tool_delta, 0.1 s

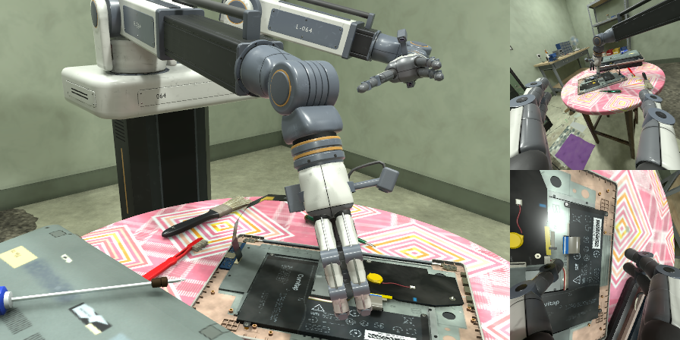R 106 315 463, 20 87 -45, -14 -43 -89, 89, tips 0 -56 145, 12 50 147, -12 50 147. L 289 158 969, -40 7 -91, -86 30 40, 126, tips 0 75 145, 12 -74 147, -12 -74 147. Camera 367, 0 34 94, 100 0 0

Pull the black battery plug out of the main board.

R499504504499500500486t500506501i500500500m500500500 L500500500
